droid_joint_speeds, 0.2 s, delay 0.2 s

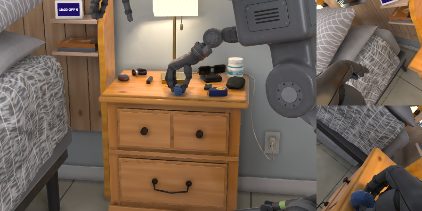R joints 26 53 -32 92 62 -35 -13, 524 -317 22, 11 6 -99, 88 47 12, 19, tips 15 25 125, 22 59 126, 4 58 126, -13 53 122, -27 54 109. L joints 108 8 -91 83 -121 82 -102, 598 -58 308, 0 0 -100, -100 0 0, 96, tips 15 12 123, 21 -106 124, 4 -106 125, -13 -107 122, -28 -104 102. Torso joints 146. Camera -397 1256 549, 51 -80 -31, -84 -54 0

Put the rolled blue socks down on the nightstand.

[0.23, -0.18, -0.06, -0.24, -0.01, -0.08, -0.08, 0.97, 0.000, 0.000, 0.000, 0.000, 0.000, 0.000, 0.000, 0.000, 0.000, 0.000, 0.000, 0.000, 0.000, 0.000, 0.000, 0.01, -0.01, 0.00, 0.01, 0.00, 0.01, 0.01, 0.00, 0.000, 0.000, 0.000, 0.000, 0.000, 0.000, 0.000, 0.000, 0.000, 0.000, 0.000, 0.000, 0.000, 0.000, 0.000, 0.000]
